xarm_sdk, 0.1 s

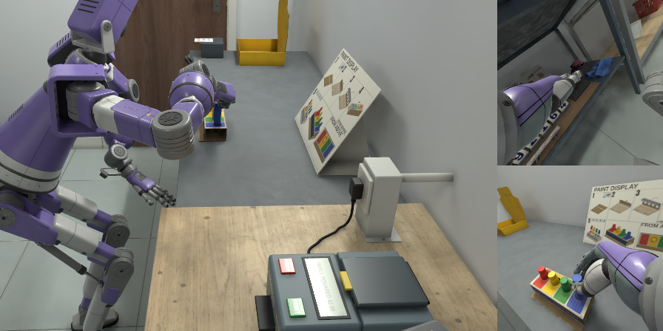R 481 -39 974, -3 62 -78, 100 4 -1, 14, tips 15 32 124, 24 62 126, 6 61 125, -10 43 56. L 245 53 554, 15 -15 -98, -71 67 -22, 29, tips 56 -104 74, 27 -143 97, 4 -153 102, -18 -145 98. Base. Camera 127 -1516 1566, 26 84 -47, 96 -28 3
right.set_servo_cartesian([480.8, -38.5, 973.7, -179.4, -38.4, 91.8])
right.set_gripper_position(127)
right.move_thumb(15.3, 32.1, 124.4)
right.move_index(24.0, 61.6, 125.6)
right.move_middle(6.4, 61.3, 125.3)
right.move_ring(-10.1, 42.8, 55.7)
left.set_servo_cartesian([245.2, 53.4, 554.1, -167.5, -0.5, -133.3])
left.set_gripper_position(256)
left.move_thumb(55.6, -104.1, 74.2)
left.move_index(27.0, -143.1, 97.0)
left.move_middle(4.1, -153.0, 101.6)
left.move_ring(-17.7, -144.6, 97.7)
base.move(0.0, 0.0, 0.0)

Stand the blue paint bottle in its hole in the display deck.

right.set_servo_cartesian([479.8, -38.6, 958.7, -179.4, -38.4, 91.8])
right.set_gripper_position(0)
right.move_thumb(16.2, 44.8, 121.2)
right.move_index(22.8, 55.7, 123.9)
right.move_middle(6.1, 55.6, 123.2)
right.move_ring(-10.0, 42.8, 55.6)
left.set_servo_cartesian([245.4, 53.1, 554.4, -167.5, -0.5, -133.3])
left.set_gripper_position(260)
left.move_thumb(55.8, -104.3, 74.3)
left.move_index(27.1, -143.0, 97.1)
left.move_middle(4.0, -153.0, 101.5)
left.move_ring(-17.8, -144.5, 97.7)
base.move(0.0, -0.1, 0.0)
